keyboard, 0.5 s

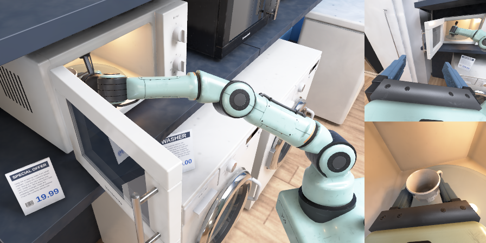R -319 503 741, -73 34 60, 64 0 77, 63. L 270 397 180, -95 13 29, 32 27 91, 94. Camera 1692, 1 65 76, 100 -1 0

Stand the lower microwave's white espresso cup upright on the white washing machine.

R> d51 f2 s11 q6 x10
